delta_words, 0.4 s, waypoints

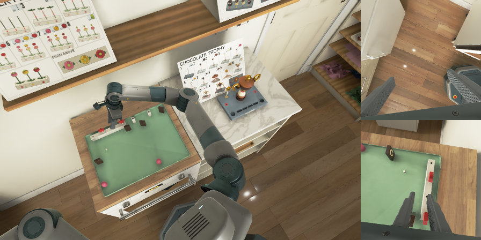R -389 1071 525, -31 94 -17, -45 1 89, 30. L -661 992 -234, 0 100 0, 52 0 85, 128. Base. Camera 2063, -1 89 46, 100 2 0

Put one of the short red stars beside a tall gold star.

R left 71 near 10 tipaway 0 L right 0 tipaway 0 B500500500
